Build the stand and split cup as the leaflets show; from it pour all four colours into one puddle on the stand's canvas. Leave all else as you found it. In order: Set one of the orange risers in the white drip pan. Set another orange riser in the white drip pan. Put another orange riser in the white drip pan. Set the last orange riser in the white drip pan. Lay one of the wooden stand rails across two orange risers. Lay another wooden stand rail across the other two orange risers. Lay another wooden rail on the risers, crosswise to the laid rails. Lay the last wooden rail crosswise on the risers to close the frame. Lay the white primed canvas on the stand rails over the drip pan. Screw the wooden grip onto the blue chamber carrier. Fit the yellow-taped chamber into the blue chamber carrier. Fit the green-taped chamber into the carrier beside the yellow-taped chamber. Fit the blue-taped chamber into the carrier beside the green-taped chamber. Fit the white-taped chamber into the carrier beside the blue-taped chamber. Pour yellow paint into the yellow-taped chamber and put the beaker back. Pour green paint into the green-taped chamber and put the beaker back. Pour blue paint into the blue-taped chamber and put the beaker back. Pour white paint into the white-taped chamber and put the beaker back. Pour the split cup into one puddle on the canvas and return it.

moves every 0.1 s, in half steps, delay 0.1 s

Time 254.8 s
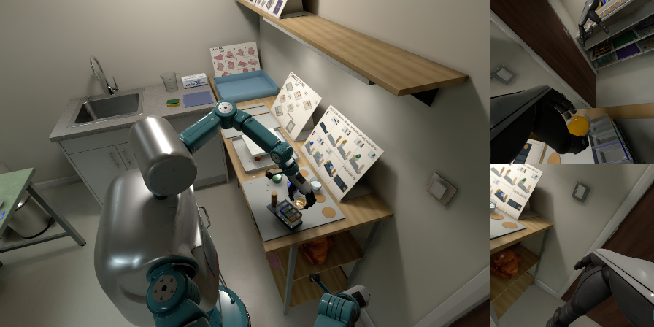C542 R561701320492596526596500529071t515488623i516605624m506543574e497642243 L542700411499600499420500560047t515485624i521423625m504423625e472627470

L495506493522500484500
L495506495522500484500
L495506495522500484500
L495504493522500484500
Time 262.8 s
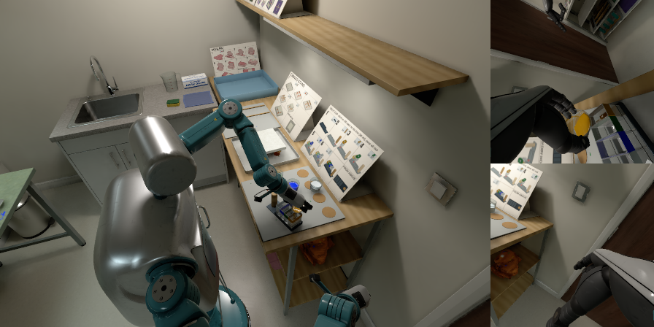C542 R561701320492596526596500529071t515488623i516605624m506543574e497642243 L541702409525591533420500560047t516486624i521423626m504423625e476623464

L505496505481500512500
L503496505485500511500
L503496505488500508500
L504498503493500505500e498492498
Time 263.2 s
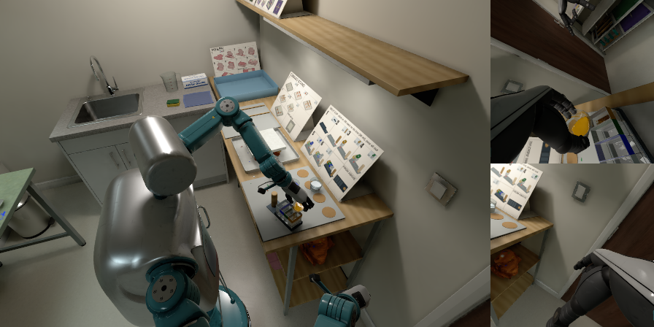C542 R561701320492596526596500529071t515488623i516605624m506543574e497642243 L541701410516596521420500560047t516486624i521423626m504423625e474623466

L500500500495500503500
hold
hold
hold
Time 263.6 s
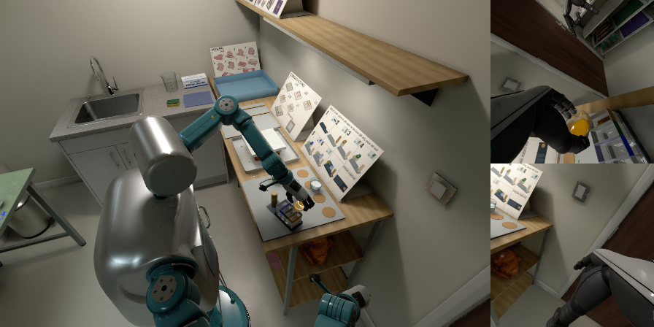C542 R561701320492596526596500529071t515488623i516605624m506543574e497642243 L541701409514597518420500560047t516486624i521423626m504423625e474622466

hold
hold
hold
hold
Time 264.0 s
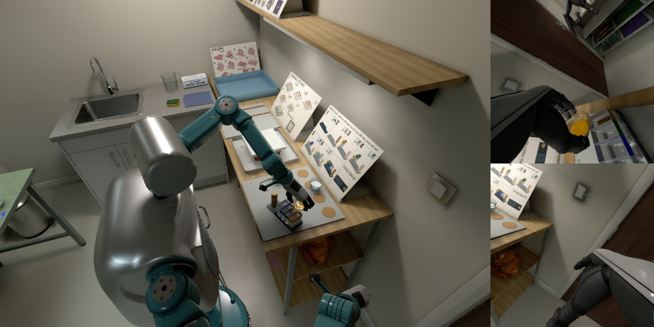C542 R561701320492596526596500529071t515488623i516605624m506543574e497642243 L541701410514597518420500560047t516486624i521423626m504423625e474622466

L503498505495500505500
L509494508490500510500e496510509
L512492511485500511500e492522519
L510492510481500512500e492520517
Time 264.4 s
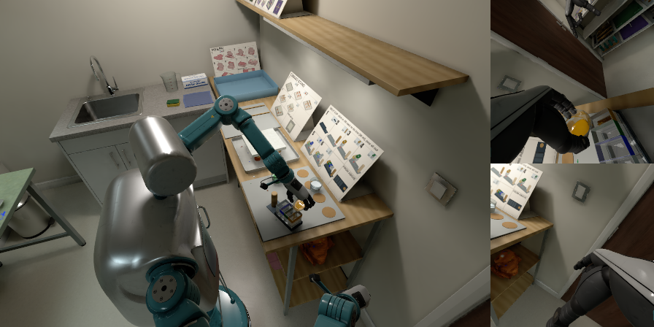C542 R561701320492596526596500529071t515488623i516605624m506543574e497642243 L542700410510599514420500560047t516486624i521423626m504423625e473624468

L512490511481500512500
L513490509481500512500t500482497m500506498
L513492509481500514500
L512492511481500514500
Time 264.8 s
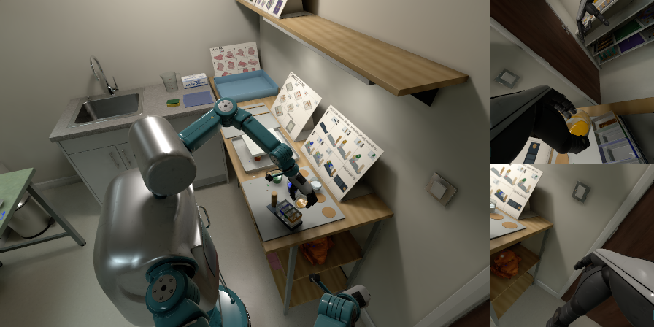C542 R561701320492596526596500529071t515488623i516605624m506543574e497642243 L544699412501600500420500560047t516486624i521423626m504423625e472628470

L512492511481500514500
L512492511481500514500
L512492511481500514500
L510492510481500512500
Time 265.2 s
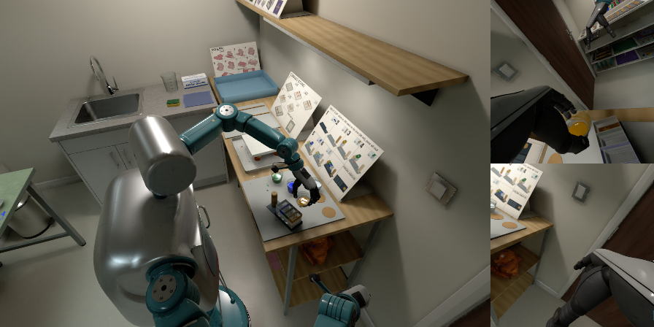C542 R561701320492596526596500529071t515488623i516605624m506543574e497642243 L547697413490599486420500560047t515485624i521423626m504423625e473636471

L512492511483500513500
L512494511483498513500
L514498513483494513500
L515502517483490511500
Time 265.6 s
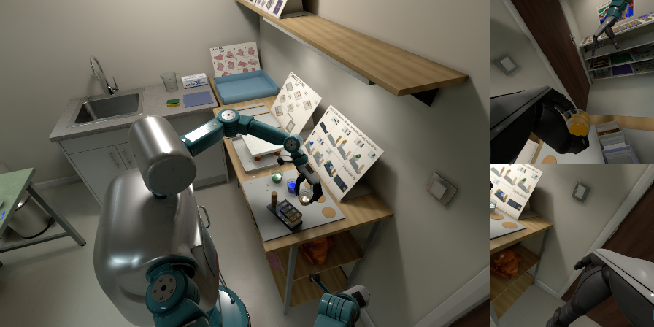C542 R561701320492596526596500529071t515488623i516605624m506543574e497642243 L549695415481595474419500559047t515485624i521423626m504423625e474641471

L520508522484482509500
L525512530486474507500
L526516534486468507500
L526520534486468507500
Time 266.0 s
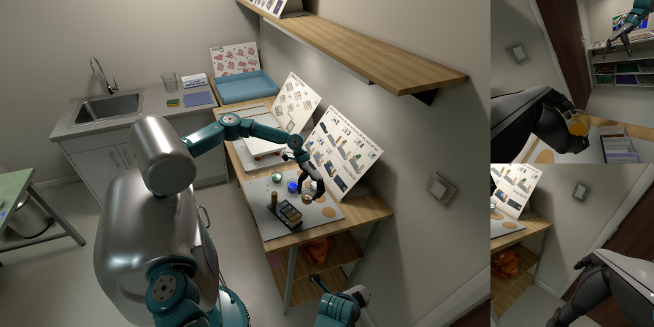C542 R561701320492596526596500529071t515488623i516605624m506543574e497642243 L553697420480590461412501547047t515485624i521423626m504423625e474645471

L523534529487472505500e497520504
L518548522489478504500
L510564512495486503500
L503570505
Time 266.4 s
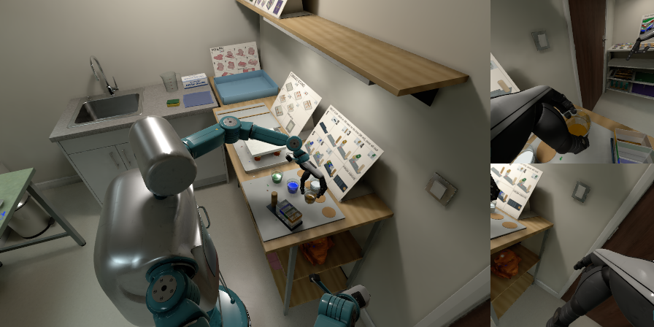C542 R561701320492596526596500529071t515488623i516605624m506543574e497642243 L557705425485585450405500530047t515485624i521423626m504423625e474651471

L500560500
L500544500
L500528498
L500520500
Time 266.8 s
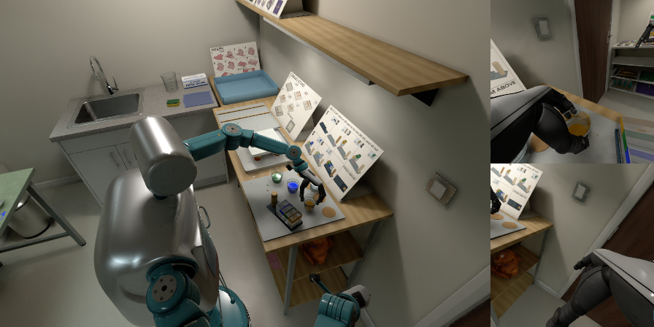C542 R561701320492596526596500529071t515488623i516605624m506543574e497642243 L558716425485585449404500529047t515485624i521423626m504423625e474658469

L500510500
hold
hold
Lt501483498i500510498m500506499
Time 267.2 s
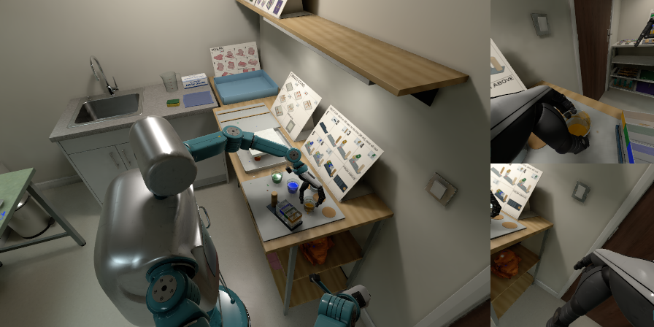C542 R561701320492596526596500529071t515488623i516605624m506543574e497642243 L558718425485585450404500529047t515485624i521423626m504423625e474658469

Lt501492499i500505499m500503499
Lt500501500i500499500m500499500
hold
Lt500501500i500498500m500498500
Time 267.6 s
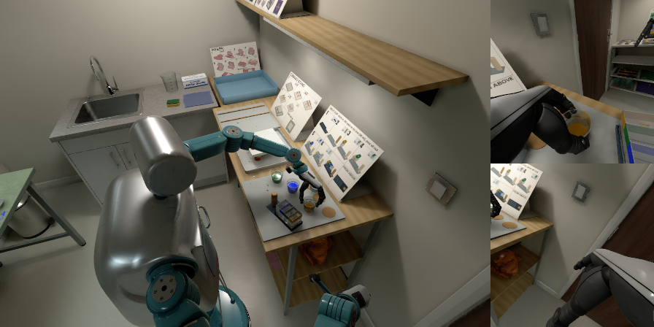C542 R561701320492596526596500529071t515488623i516605624m506543574e497642243 L558718425485585450404500529050t515487624i521422626m504422625e474658469

Lt500501500i500498500m500498500
Lt500502500i500497500m500497500
Lt500508500i500490500m500491500
Lt500508500i500491500
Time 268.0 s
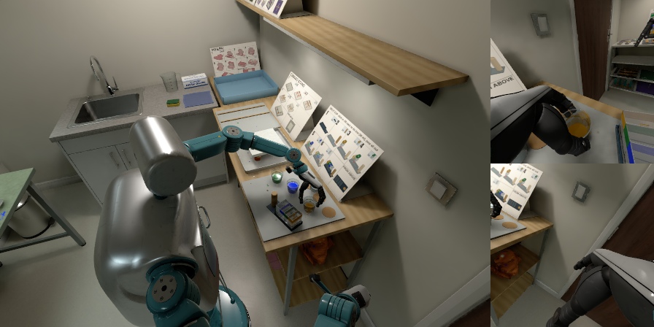C542 R561701320492596526596500529071t515488623i516605624m506543574e497642243 L558718425485585450404500529055t515489624i521419626m504419625e474658469

Lt500505500
Li500499500
hold
hold
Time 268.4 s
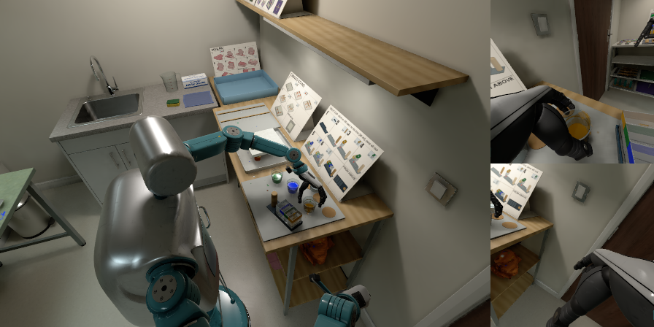C542 R561701320492596526596500529071t515488623i516605624m506543574e497642243 L558718425485585450404500529069t515496624i521411626m504412625e474658469

L500482500t500501500i500498500m500498501
L500460500e498472508
L497438504t500501500m500498500e493458515
L493432513e488458520
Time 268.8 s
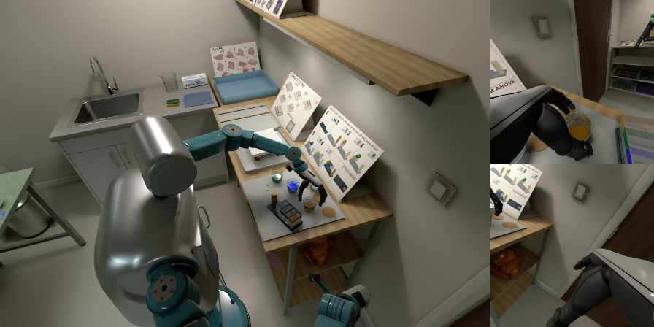C542 R561701320492596526596500529071t515488623i516605624m506543574e497642243 L558712425485585450404500529072t515496624i521410626m504410626e474653470

L480446539e476470530
L468468567e462484537
L458486585e453496541
L452494592e449502540
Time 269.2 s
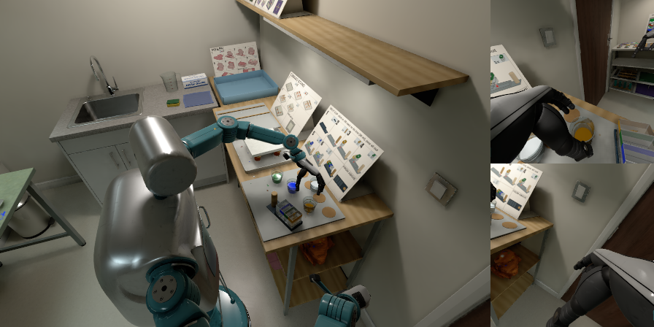C542 R561701320492596526596500529071t515488623i516605624m506543574e497642243 L553703435485585450404500529072t515497624i521409626m504409625e467649478

L452498594e452502535
L454496595e455502530
L454496595e460502524
L452498596e465502521
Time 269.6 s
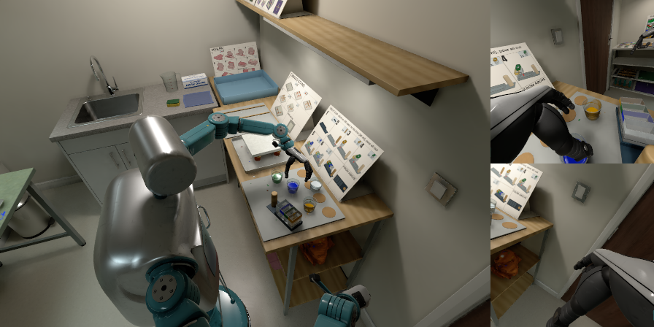C542 R561701320492596526596500529071t515488623i516605624m506543574e497642243 L543702454485585450404500529072t515497624i521409626m504409625e457650484

L452496594e468502518
L455496591e475504513
L461498580500502500500e486502507
L468498565
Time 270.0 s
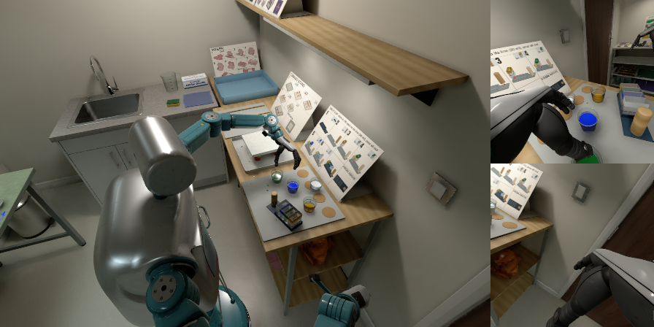C542 R561701320492596526596500529071t515488623i516605624m506543574e497642243 L533701474485585449404500529072t515497624i521409626m504409625e451650487

L476498546
L484498529
L493500515
hold
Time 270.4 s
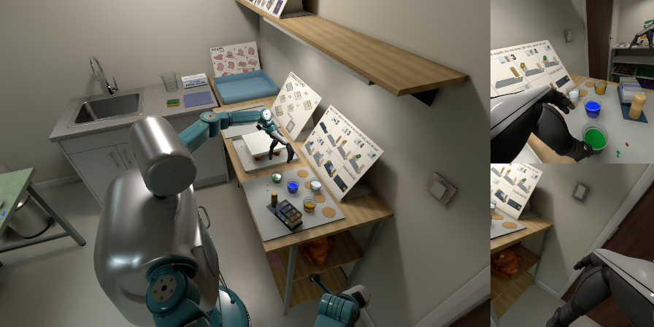C542 R561701320492596526596500529071t515488623i516605624m506543574e497642243 L529701483485585450404500529072t515497624i521409626m504409625e450650488

hold
hold
hold
hold
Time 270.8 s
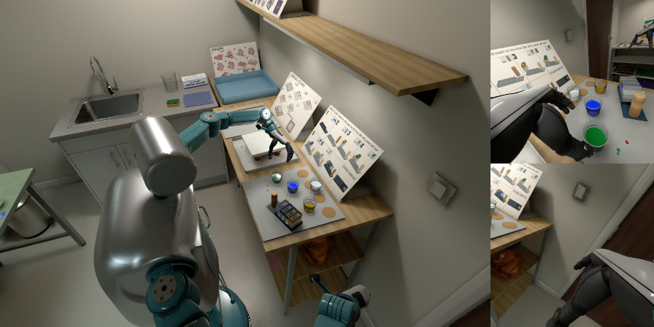C542 R561701320492596526596500529071t515488623i516605624m506543574e497642243 L529701483485585450404500530072t515497624i521409626m504409625e451650487

hold
L498516489
L494536478
L490550469
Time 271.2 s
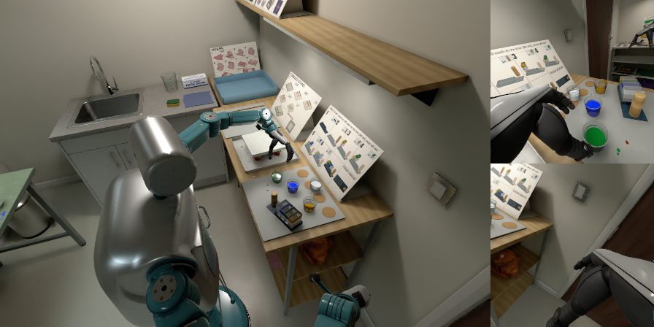C542 R561701320492596526596500529071t515488623i516605624m506543574e497642243 L529703481485585450404500530072t515497624i521409626m504409625e449652488

L491552465
L492548470
L493542474
L494534480
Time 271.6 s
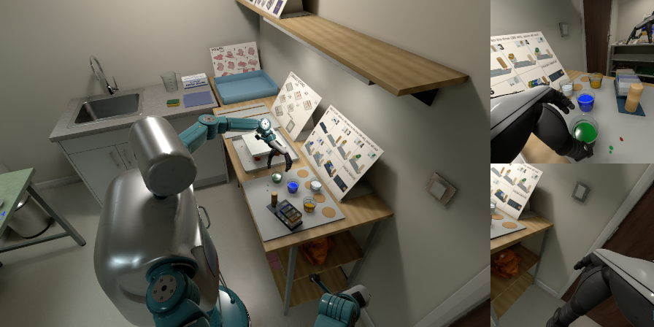C542 R561701320492596526596500529071t515488623i516605624m506543574e497642243 L527713475485585450404500530072t515497624i521409626m504409625e446656489

L495526485
L496514491
L499504496
hold
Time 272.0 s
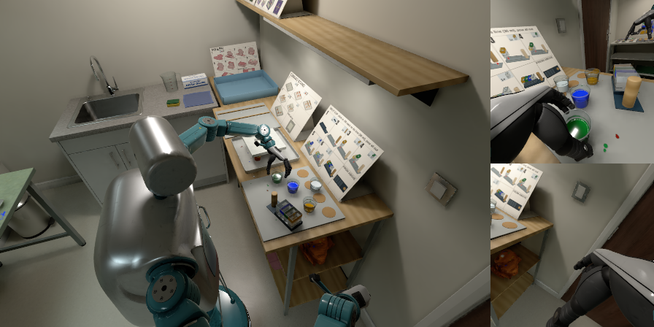C542 R561701320492596526596500529071t515488623i516605624m506543574e497642243 L526718472485585450404500530072t515497624i521409626m504409625e446657489

hold
Lt500495500i500504500m500505500
hold
Lm500505500
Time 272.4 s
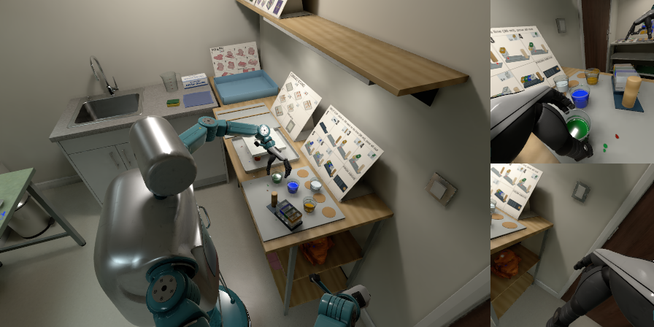C542 R561701320492596526596500529071t515488623i516605624m506543574e497642243 L526718472485585450404500530068t515495624i521411626m504411625e446657489

Lt500496500i500504500m500505500
Lt500496500m500505500
Lt500496500i500504500m500505500
Lt500496500i500504500m500505500
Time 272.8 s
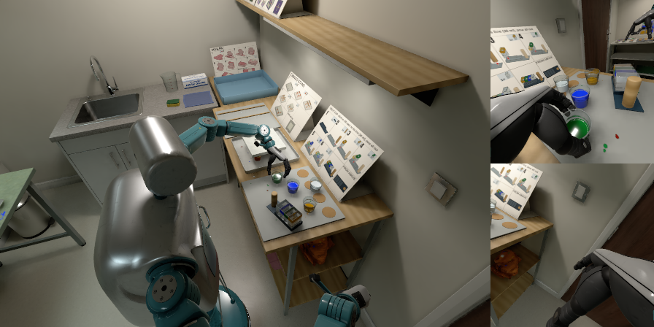C542 R561701320492596526596500529071t515488623i516605624m506543574e497642243 L526718472485585450404500530058t515490624i521416626m504418625e446657489

Lt500496500i500504500m500505500
Lt500501500i500505500m500500501
Li500505500m500499500
Lt500499500i500500499m500501500
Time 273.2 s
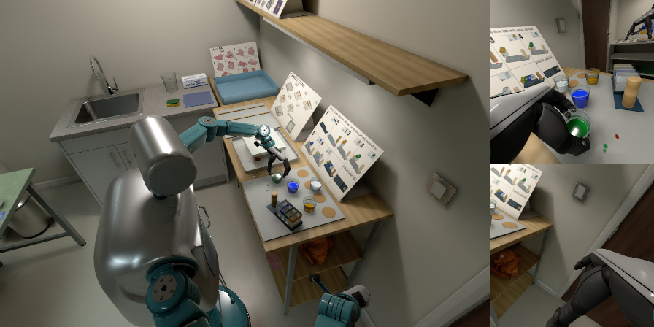C542 R561701320492596526596500529071t515488623i516605624m506543574e497642243 L526718472485585450404500530054t515489625i521420626m504420626e446657489

Lt501491499i500503499m500503499
Lt501484498i499507499m500506499
Lt501481498i499510499m500506499
Lt501484498
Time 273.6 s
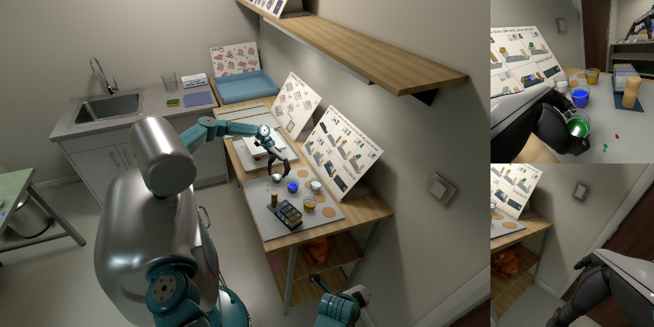C542 R561701320492596526596500529071t515488623i516605624m506543574e497642243 L526718472485585450404500530051t515487624i521421625m504421625e446657489

Lt501483498i500512499m501508499
hold
Lt500483498
Lm500507498
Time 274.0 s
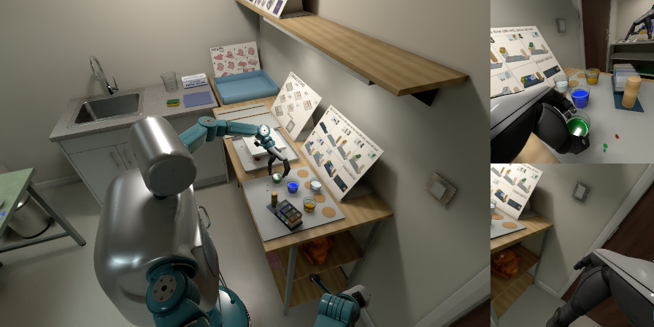C542 R561701320492596526596500529071t515488623i516605624m506543574e497642243 L526718472485585450404500530049t516486624i521422625m504422626e446657489

L500498500
L500480500e497484504
L500458500
L500432500
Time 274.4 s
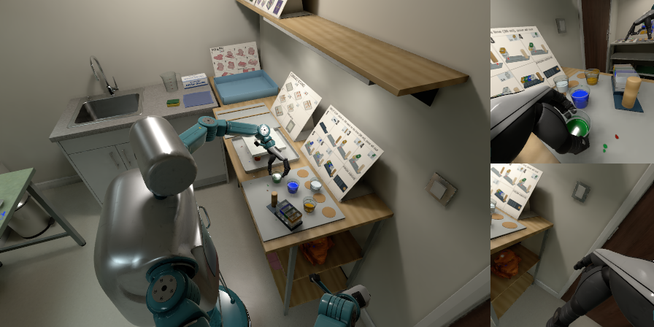C542 R561701320492596526596500529071t515488623i516605624m506543574e497642243 L526715472485585450404500530048t515486624i521423625m504423625e445654489

L501420494
L512428470502506498500
L524450442505512497500
L534470415507516497500e533480488
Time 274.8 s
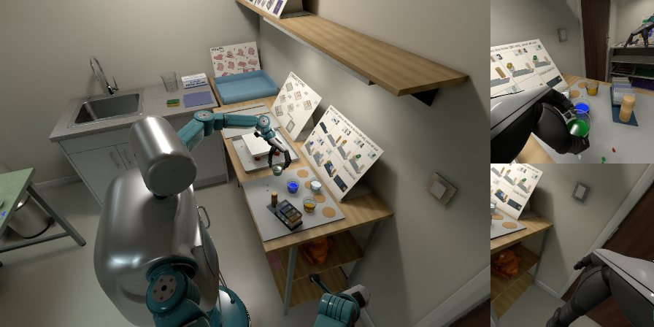C542 R561701320492596526596500529071t515488623i516605624m506543574e497642243 L527701468484586451405501532048t515486624i521423625m504423625e445649490

L539482402507518497500e549482481
L540488396509520496500e554486476
L542490396509520494500e559490471
L542490396509520496500e562490466
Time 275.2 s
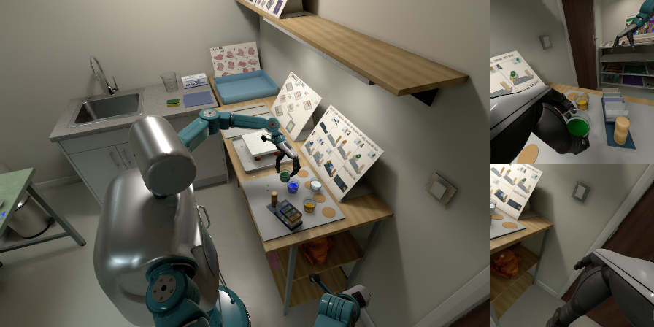C542 R561701320492596526596500529071t515488623i516605624m506543574e497642243 L535697449480589459410501544048t515486624i521423625m504423625e455646485

L539490398507520495500e565488460
L536490403507518493500
L530492412509516494500
L518496432509512494500
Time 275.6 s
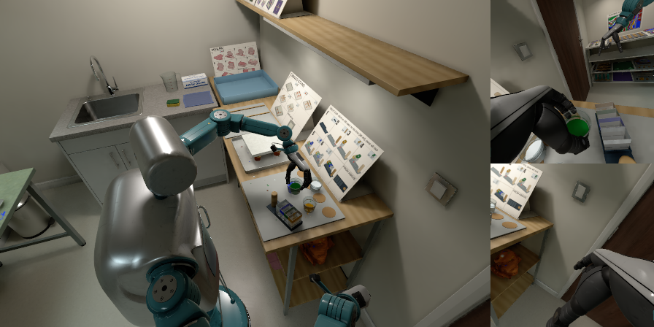C542 R561701320492596526596500529071t515488623i516605624m506543574e497642243 L543696428479592467417501556048t515486624i521423625m504423625e468644477

L507500455512508492500
L495504473512502490500
L488506479515500489500
L483506484515500489500
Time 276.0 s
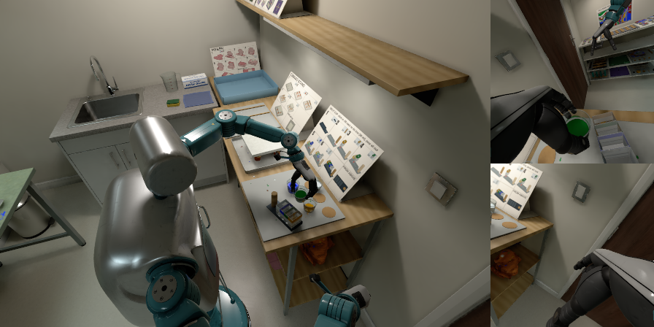C542 R561701320492596526596500529071t515488623i516605624m506543574e497642243 L544696419482596476420500560048t515486624i521423625m504423625e469641475

L480508486515502489500
L482510488515500487500e491468504
L482510488515500489500e494466501
L486506489512500490500e496474499
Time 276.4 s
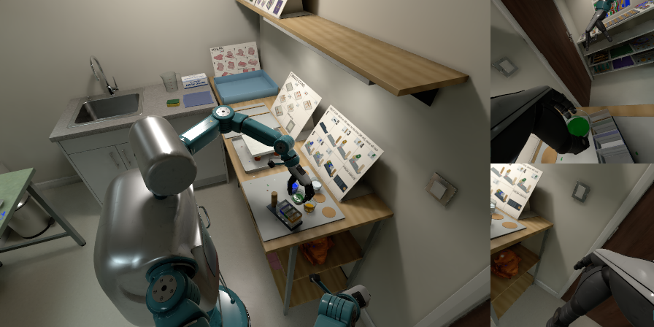C542 R561701320492596526596500529071t515488623i516605624m506543574e497642243 L541698417491599487420501560048t515486624i521423625m504423625e467635476

L489504492509500494500e498488500
L495502495e500492498
Le500500500
hold
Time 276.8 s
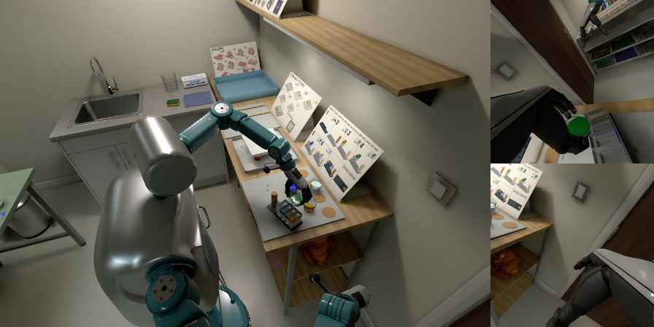C542 R561701320492596526596500529071t515488623i516605624m506543574e497642243 L539699416495600493420500560048t515486624i521423625m504423625e467633476

hold
L500500500
hold
hold
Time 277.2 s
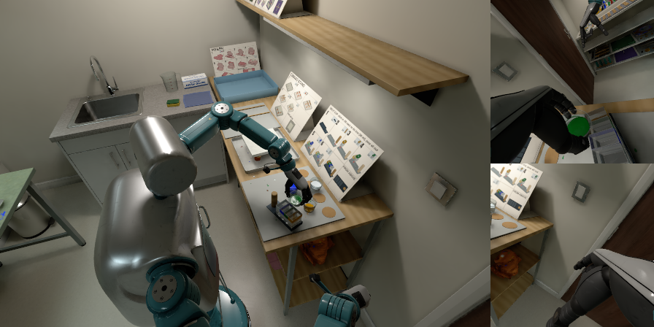C542 R561701320492596526596500529071t515488623i516605624m506543574e497642243 L539699415495600492420500560048t515486624i521423625m504423625e467634476

hold
hold
hold
hold
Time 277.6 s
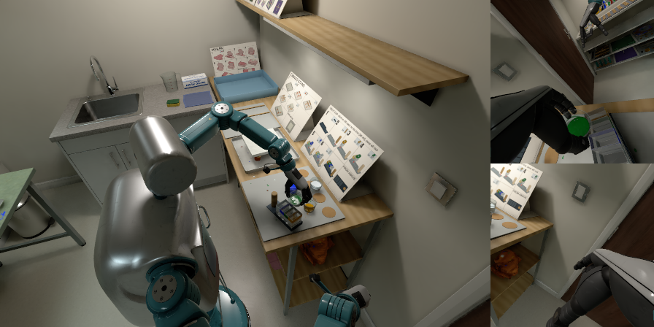C542 R561701320492596526596500529071t515488623i516605624m506543574e497642243 L539699415495600492420500560048t515486624i521423625m504423625e467634476

hold
hold
L500500500503500496500
L498500500507500495500
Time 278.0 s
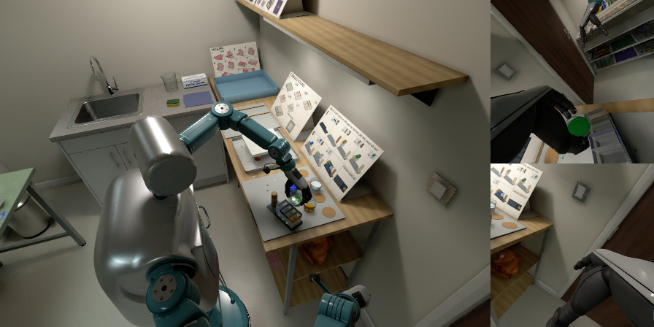C542 R561701320492596526596500529071t515488623i516605624m506543574e497642243 L539699416495600493420500560048t515486624i521423625m504423625e467633476

L496502499512500492500
L496506497517500489500
L497508495522500484500
L495510493524500482500
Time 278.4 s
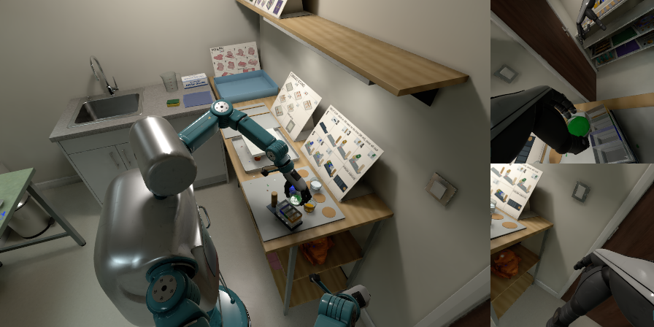C542 R561701320492596526596500529071t515488623i516605624m506543574e497642243 L539700416502600502420500560048t515486624i521423625m504423625e468629475

L494508491524500482500e509478486
L493506493524500482500
L495504493522500482500
L497502495520500484500
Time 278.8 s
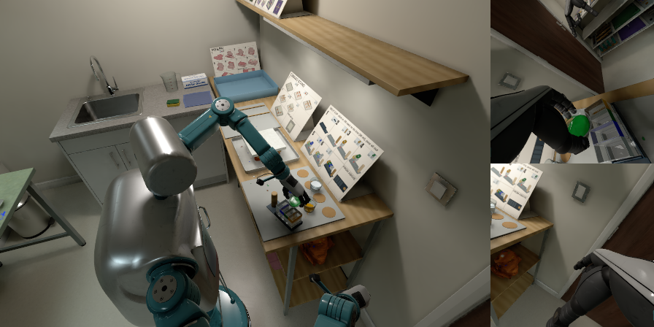C542 R561701320492596526596500529071t515488623i516605624m506543574e497642243 L538702415514597519420500560048t515486624i521423625m504423625e470627472

L497502495515500489500
L499500496509500494500
L498500498505502497500
L500500500502500498500
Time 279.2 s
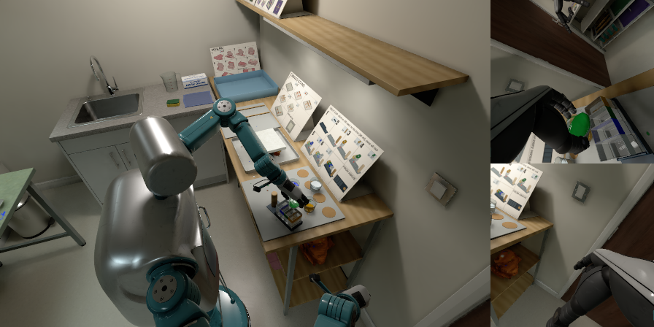C542 R561701320492596526596500529071t515488623i516605624m506543574e497642243 L538702414521594528420500560048t515486624i521423625m504423625e471627471

L500502500502500498500
L500500498502500498500
L498500500502500498500
L498500500502500498500
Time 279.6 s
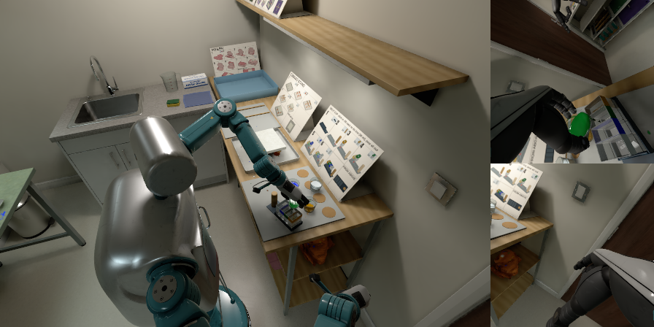C542 R561701320492596526596500529071t515488623i516605624m506543574e497642243 L538702414522593529420500561048t515486624i521423625m504423625e471628471

L498500500502500498500
hold
L500500498502500498500
hold
